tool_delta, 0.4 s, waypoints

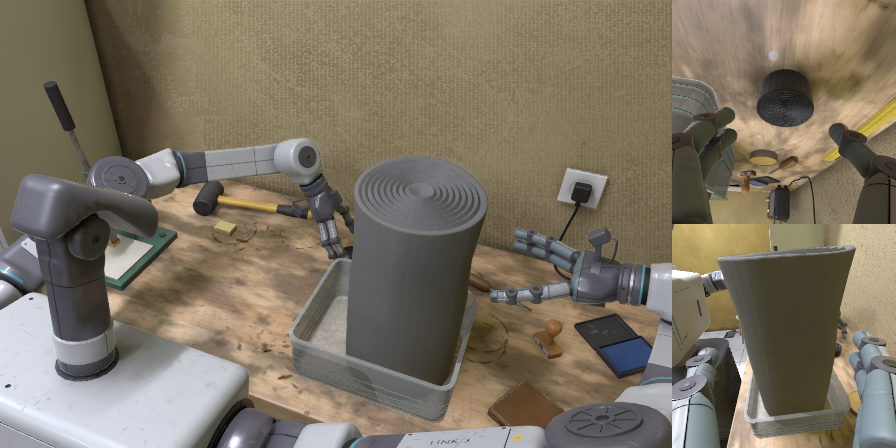R 281 569 645, -87 20 44, 45 1 89, 126, tips 0 -75 146, 12 75 147, -12 74 147. L 38 818 1006, 47 88 -13, 26 0 97, 92, tips 0 54 145, 12 -56 147, -12 -55 147. Camera 895, 1 61 80, 100 -2 0

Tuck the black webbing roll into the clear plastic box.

R500500500t500501500i500499500m500500500 L510499539499500500492t500497500i500505500m500505500
